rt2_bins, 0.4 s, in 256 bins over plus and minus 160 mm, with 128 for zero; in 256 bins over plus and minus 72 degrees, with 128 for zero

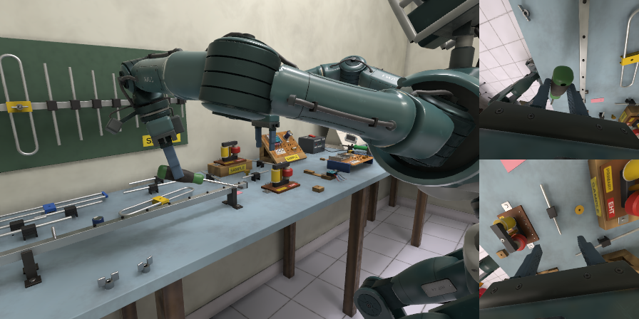R 580 -105 125, 0 0 -100, 95 -31 0, 70. L 484 381 159, -15 -22 -96, 84 -54 0, 33. Base. Camera 4 739 323, 62 -75 -24, -77 -64 -2

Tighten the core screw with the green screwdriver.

0 128 128 128 128 128 128 93 130 153 85 115 136 152 255 128 128 128
